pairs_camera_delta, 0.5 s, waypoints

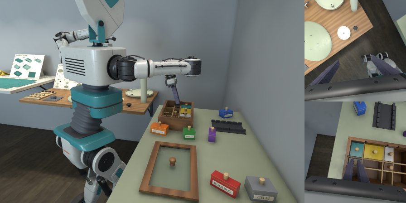R 170 0 1245, 29 93 25, -21 31 -93, 15. L -352 -269 1408, -2 95 32, 78 21 -59, 128. Camera 480, 2 -95 -32

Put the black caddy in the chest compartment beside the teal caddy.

R: position x=+0 y=+13 z=+5 rotation rx=+0.1 ry=-0.1 rz=-0.1 grip=+15 | L: position x=+0 y=+0 z=+0
